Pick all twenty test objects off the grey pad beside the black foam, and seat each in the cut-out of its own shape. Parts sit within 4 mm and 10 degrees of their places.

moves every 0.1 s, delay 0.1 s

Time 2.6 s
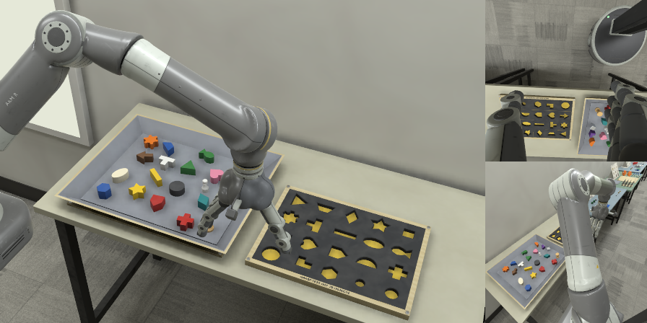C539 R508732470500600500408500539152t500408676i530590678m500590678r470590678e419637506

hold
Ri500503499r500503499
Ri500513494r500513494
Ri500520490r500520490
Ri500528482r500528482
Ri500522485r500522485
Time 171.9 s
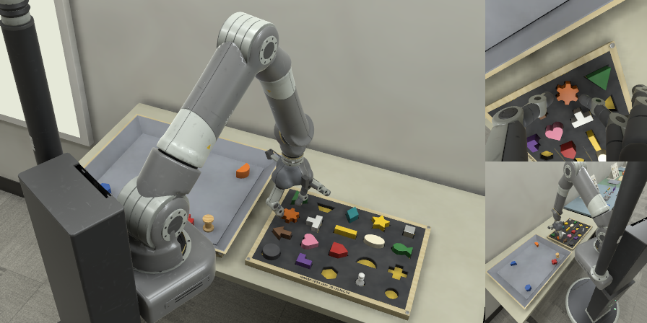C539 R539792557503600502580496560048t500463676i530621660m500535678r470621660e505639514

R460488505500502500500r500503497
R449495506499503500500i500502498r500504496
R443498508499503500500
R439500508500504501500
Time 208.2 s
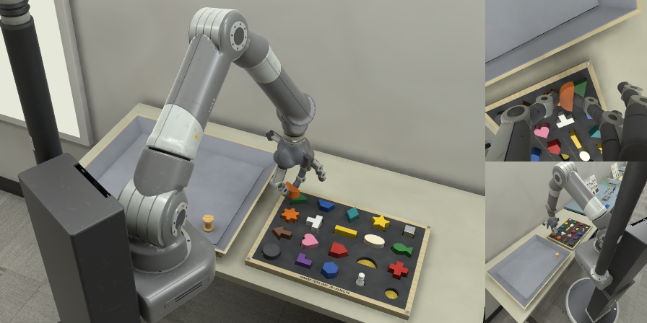C539 R545787567503600502584496553022t500476676i530600673m500522678r470600674e492643525

R524500476500534500500
R523500477500534500500
R523500476499534500500
R524500476499533500500
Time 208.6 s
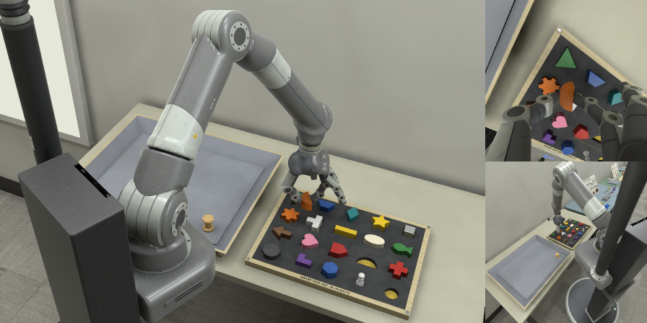C539 R555787556503600500600497502022t500476676i530600673m500522678r470600674e493644526

R523500477500533499500
R523500477500534499500e502509506
R523500476500534500500e504511507
R524500477500534500500
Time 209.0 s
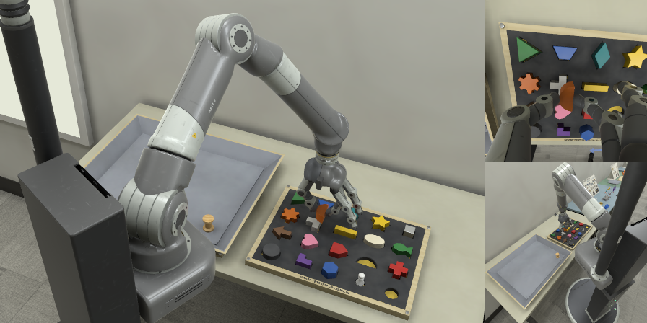C539 R565787545503600498587497451022t500476676i530600673m500522678r470600674e495648528

R524500476500534499500
R524500476500534499500
R523500476500534500500
R524499476500534500500
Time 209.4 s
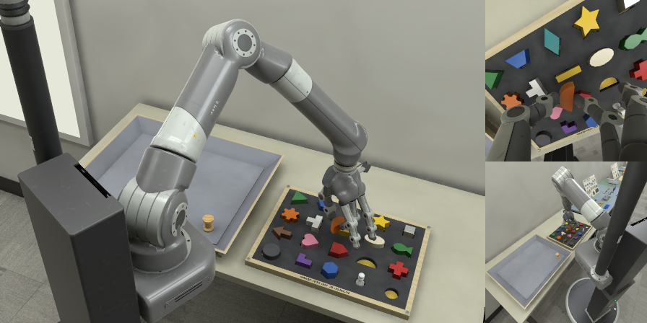C539 R575787534502600497549497413022t500476676i530600673m500522678r470600674e499653530

R524500476500534500500
R524500476500534500500
R524500477500533499500
R522502478500531499500
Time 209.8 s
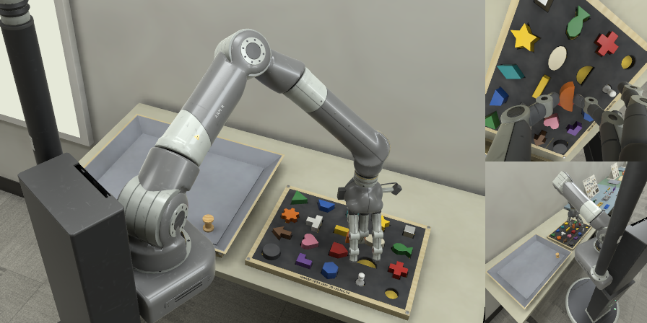C539 R586787523500600497498497400022t500476676i530600673m500522678r470600674e505660531

R518503481500527500500
R511503489500516500500
hold
hold
